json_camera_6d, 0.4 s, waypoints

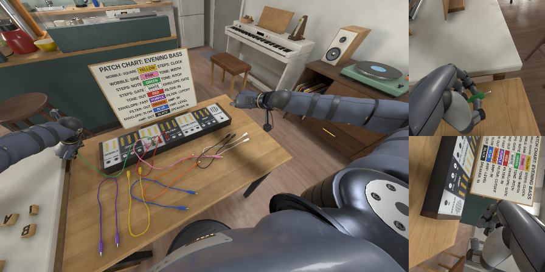R 180 -156 675, 10 -19 98, -99 -10 9, 11, tips 18 29 107, 17 65 108, 7 43 74, -10 40 66, -21 39 59. L -619 69 664, -16 26 95, 73 -62 29, 0, tips 18 -35 106, 19 -56 108, 7 -45 63, -10 -42 56, -22 -41 51. Base. Camera 604, 0 -63 -78
{"right": {"position": [0.180, -0.156, 0.675], "rotation": [-0.082, 0.976, 0.199, -0.991, -0.101, 0.086], "gripper": 0.011, "thumb": [0.018, 0.029, 0.107], "index": [0.017, 0.065, 0.108], "middle": [0.007, 0.043, 0.074], "ring": [-0.010, 0.040, 0.066], "little": [-0.021, 0.039, 0.059]}, "left": {"position": [-0.619, 0.069, 0.664], "rotation": [-0.667, -0.739, 0.090, 0.728, -0.621, 0.292], "gripper": 0.000, "thumb": [0.018, -0.035, 0.106], "index": [0.019, -0.056, 0.108], "middle": [0.007, -0.045, 0.063], "ring": [-0.010, -0.042, 0.056], "little": [-0.022, -0.041, 0.051]}, "base": [0.000, 0.000, 0.000]}

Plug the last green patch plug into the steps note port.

{"right": {"position": [0.180, -0.156, 0.675], "rotation": [-0.082, 0.976, 0.200, -0.991, -0.101, 0.087], "gripper": 0.011, "thumb": [0.018, 0.028, 0.106], "index": [0.017, 0.065, 0.108], "middle": [0.007, 0.043, 0.074], "ring": [-0.010, 0.040, 0.066], "little": [-0.021, 0.039, 0.060]}, "left": {"position": [-0.587, 0.069, 0.633], "rotation": [-0.873, -0.485, 0.056, 0.484, -0.875, -0.019], "gripper": 0.000, "thumb": [0.019, -0.048, 0.099], "index": [0.021, -0.043, 0.100], "middle": [0.007, -0.045, 0.063], "ring": [-0.011, -0.043, 0.055], "little": [-0.021, -0.041, 0.051]}, "base": [0.000, 0.000, 0.000]}
